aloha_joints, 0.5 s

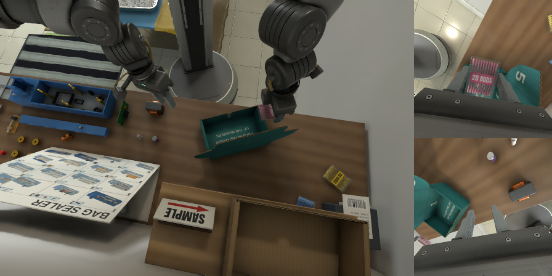R joints 104 36 -105 124 -67 -9 38, 492 -183 916, 25 18 -95, -63 -72 -30, 36. L joints 109 5 -122 79 -71 17 66, 599 137 916, 7 15 -99, 99 -9 5, 59. Torso joints 682. Base. Camera 781 -104 1456, -26 3 -97, 23 97 -3
[1.896, 0.090, -2.126, 1.382, -1.246, 0.304, 1.161, 0.54, 1.808, 0.636, -1.837, 2.168, -1.164, -0.156, 0.666, 0.33, 0.682, 0.000, 0.000, 0.000]

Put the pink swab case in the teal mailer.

[1.768, -0.240, -2.269, 0.917, -1.325, 0.491, 1.118, 0.51, 1.808, 0.632, -1.837, 2.168, -1.165, -0.157, 0.669, 0.33, 0.683, 0.000, 0.000, 0.000]
